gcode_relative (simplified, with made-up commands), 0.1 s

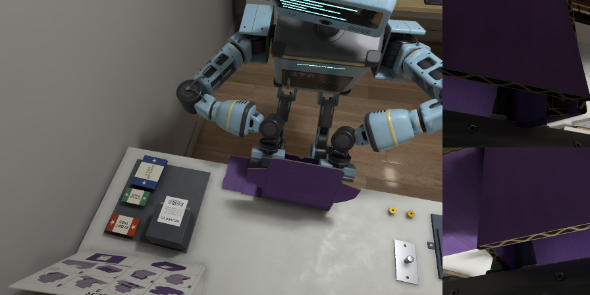R 537 -124 842, 54 1 -84, -2 100 0, 3. L 549 101 842, 58 -1 -81, 0 100 -1, 9. Base. Camera 1036 -83 1812, -52 -19 -83, -24 97 -7

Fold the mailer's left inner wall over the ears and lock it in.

T1 G91 G1 X-6.1 Y-2.8 Z17.5 A1.6 B2.1 C-0.1 S32.6
T2 G91 G1 X0.0 Y0.0 Z0.0 A0.0 B0.0 C0.0 S0.0
